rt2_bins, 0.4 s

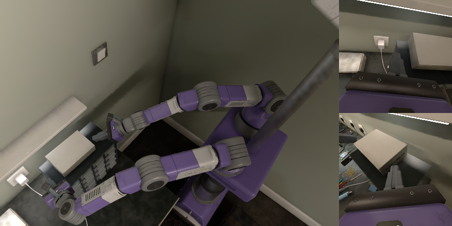R 540 388 271, 56 64 -52, 75 -66 0, 0. L 538 645 274, 83 -12 -54, -14 -99 0, 0. Camera 75 722 1392, 22 -49 -84, -79 -59 14

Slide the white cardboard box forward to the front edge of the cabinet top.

0 127 132 128 128 128 128 255 131 124 126 129 129 127 255
